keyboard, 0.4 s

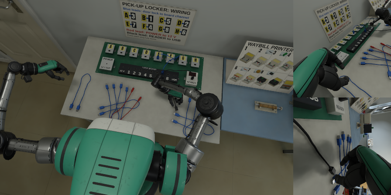R 186 1014 300, 13 79 -60, 98 0 22, 15, tips 15 25 124, 15 68 125, 6 43 74, -10 40 66, -21 39 59. L -454 843 410, 38 92 -13, -68 17 -71, 11, tips 15 -28 124, 15 -66 125, 7 -43 74, -10 -40 66, -22 -39 59. Base. Camera 1061, 0 95 32, 100 0 0

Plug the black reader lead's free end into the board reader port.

R> d6 f30 s12 z2
